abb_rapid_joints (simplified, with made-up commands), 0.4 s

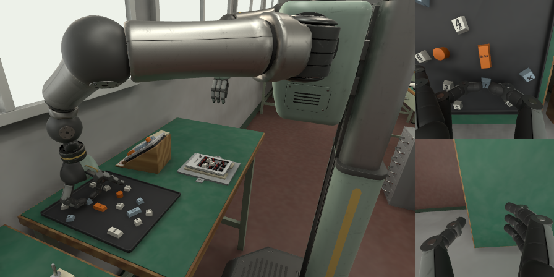R joints 125 65 -124 126 -80 10 59, 415 -333 172, -1 0 -100, 1 100 0, 72, tips 0 -45 145, 23 44 147, 0 44 147, -23 44 147. L joints 92 46 -117 78 -63 11 22, 574 346 10, -2 -8 -100, 22 97 -8, 9, tips 0 15 129, 23 -101 131, 0 -11 130, -23 -101 131. Torso joints 707. Base. Camera 51 759 479, 33 -85 -41, -93 -38 3
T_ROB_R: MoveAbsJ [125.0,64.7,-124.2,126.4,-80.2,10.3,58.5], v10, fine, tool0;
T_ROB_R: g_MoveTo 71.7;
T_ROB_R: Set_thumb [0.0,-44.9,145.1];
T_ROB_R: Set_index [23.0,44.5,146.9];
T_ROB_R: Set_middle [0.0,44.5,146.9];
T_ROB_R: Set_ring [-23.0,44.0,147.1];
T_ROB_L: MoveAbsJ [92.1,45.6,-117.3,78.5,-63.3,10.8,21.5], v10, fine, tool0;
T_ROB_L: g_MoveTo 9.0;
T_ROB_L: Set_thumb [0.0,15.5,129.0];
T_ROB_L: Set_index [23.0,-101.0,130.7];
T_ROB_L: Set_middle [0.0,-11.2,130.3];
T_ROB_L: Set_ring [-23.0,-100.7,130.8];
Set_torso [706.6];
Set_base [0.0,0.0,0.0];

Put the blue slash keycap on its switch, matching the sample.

T_ROB_R: MoveAbsJ [125.0,64.7,-124.2,126.5,-80.3,10.3,58.6], v10, fine, tool0;
T_ROB_R: Set_thumb [0.0,-45.3,145.1];
T_ROB_R: Set_index [23.0,44.4,146.8];
T_ROB_R: Set_middle [0.0,44.5,146.4];
T_ROB_R: Set_ring [-23.0,44.6,147.8];
T_ROB_L: MoveAbsJ [93.1,46.8,-116.8,80.7,-64.3,10.3,22.3], v30, fine, tool0;
T_ROB_L: g_MoveTo 0.0;
T_ROB_L: Set_thumb [0.0,11.3,127.4];
T_ROB_L: Set_index [23.0,-89.9,138.9];
T_ROB_L: Set_middle [0.0,-5.8,127.6];
T_ROB_L: Set_ring [-23.0,-89.9,139.0];
Set_base [0.0,0.1,0.0];
